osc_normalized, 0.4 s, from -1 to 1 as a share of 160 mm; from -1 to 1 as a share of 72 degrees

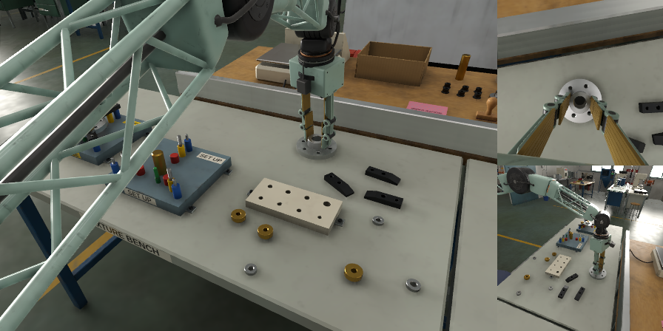R 1142 86 45, 12 -4 -99, -31 -95 0, 52. Base. Camera 287 -204 579, 69 43 -58, 50 -86 -5

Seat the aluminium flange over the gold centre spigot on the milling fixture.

[-0.017, 0.016, 0.072, 0.000, 0.000, 0.000, 0.53, 0.000, 0.000, 0.000]
